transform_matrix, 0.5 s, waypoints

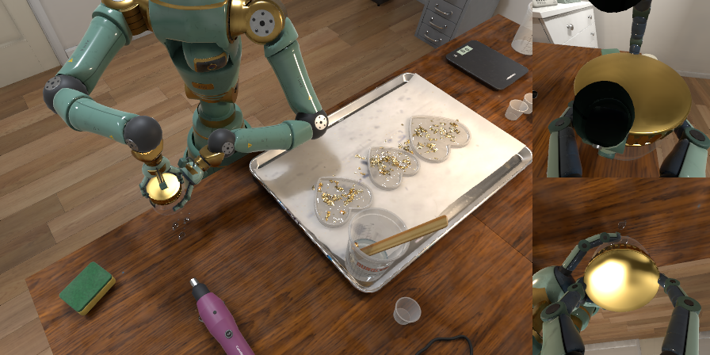R 426 -1 134, 0 0 -100, 60 -80 0, 66, tips 0 -39 96, 0 38 96. L 426 1 100, 69 -61 -38, -66 -75 1, 71, tips 0 46 93, 0 -35 98. Camera 865 295 818, -59 -9 -80, -15 99 -1
right matrix: 0.796 0.605 -0.001 0.426 0.605 -0.796 -0.001 -0.001 -0.001 0.000 -1.000 0.134; gripper: 0.066; thumb: 0.000 -0.039 0.096; index: 0.000 0.038 0.096
left matrix: 0.286 -0.660 0.695 0.426 -0.243 -0.751 -0.614 0.001 0.927 0.007 -0.375 0.100; gripper: 0.071; thumb: 0.000 0.046 0.093; index: 0.000 -0.035 0.098

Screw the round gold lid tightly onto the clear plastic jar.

right matrix: 0.830 0.558 -0.002 0.427 0.558 -0.830 -0.001 -0.002 -0.002 0.000 -1.000 0.134; gripper: 0.051; thumb: 0.000 0.006 0.082; index: 0.000 -0.022 0.061
left matrix: 0.294 -0.640 0.710 0.426 -0.239 -0.768 -0.594 0.002 0.926 0.005 -0.378 0.099; gripper: 0.056; thumb: 0.000 -0.004 0.085; index: 0.000 0.022 0.069
